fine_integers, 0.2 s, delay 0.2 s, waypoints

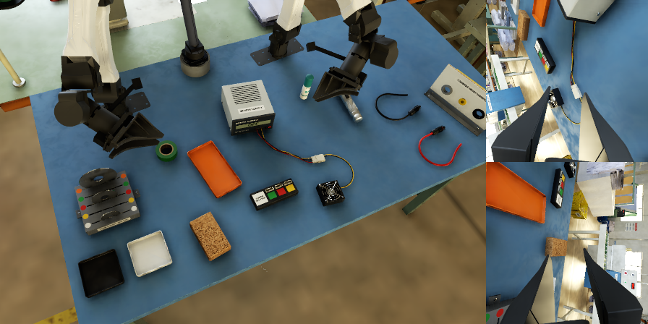R 328 -256 168, 74 54 -40, 30 26 92, 42. L 376 214 130, 36 -71 -61, -21 57 -79, 42. Camera 837 -361 914, -41 30 -86, 49 87 7
32760,-25583,16787,9985,20376,13160,4200,37579,21449,12972,-5262,25676,-12443,4200

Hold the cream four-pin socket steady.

35754,-19301,16092,4273,22216,12017,4200,40260,21028,11427,-8596,26884,-11618,4219
